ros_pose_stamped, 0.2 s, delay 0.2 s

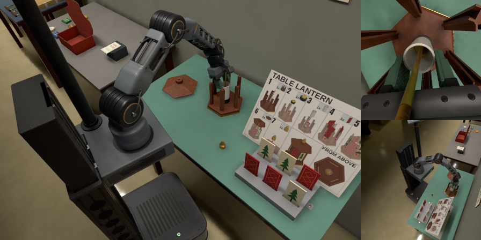R 568 117 910, 8 -34 -94, -98 -22 0, 44. Base. Camera -14 -669 1754, 26 62 -74, 86 -49 -11
pose: {position: {x: 0.5681, y: 0.1171, z: 0.9104}, orientation: {x: 0.767, y: -0.616, z: 0.140, w: 0.112}}
gripper: {position: 0.0439}
base: {forward: 0.0000, left: 0.0000, turn_left: 0.000}

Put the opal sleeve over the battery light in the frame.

pose: {position: {x: 0.5680, y: 0.1167, z: 0.9062}, orientation: {x: 0.768, y: -0.616, z: 0.140, w: 0.108}}
gripper: {position: 0.0560}
